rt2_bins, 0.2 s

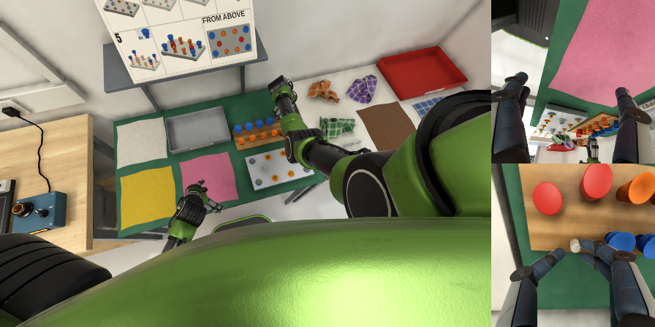R 633 -358 849, -1 6 -100, -18 98 6, 23, tips 0 -21 146, 12 19 147, -12 20 147. L 301 82 882, 12 -32 -94, 94 35 0, 126, tips 0 75 145, 12 -74 147, -12 -74 147. Base. Head -15 69. Camera 87 -15 1730, 35 -9 -93, -26 -97 0

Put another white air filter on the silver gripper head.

0 128 128 123 128 128 128 208 128 128 128 128 128 128 128 128 128 128 128 128 128 128 128 0 128 128 128 128 128 128 128 128 128 128 128 128 128 128
